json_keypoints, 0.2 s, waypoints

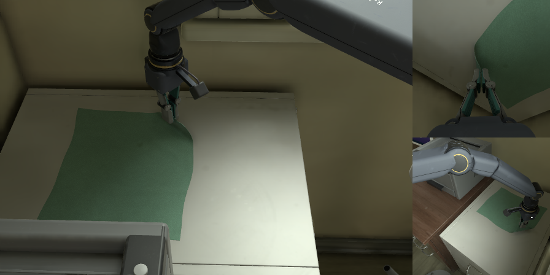R 533 -385 52, 0 0 -100, 69 73 0, 2. Camera 435 347 739, 2 -70 -72, -100 -3 0
{"arm": {"points": [533.0, -384.6, 172.4, 525.6, -392.7, 52.4, 540.5, -377.0, 52.4]}}

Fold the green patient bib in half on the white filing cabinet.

{"arm": {"points": [573.6, -320.2, 183.9, 568.5, -329.8, 63.9, 579.0, -310.6, 63.9]}}
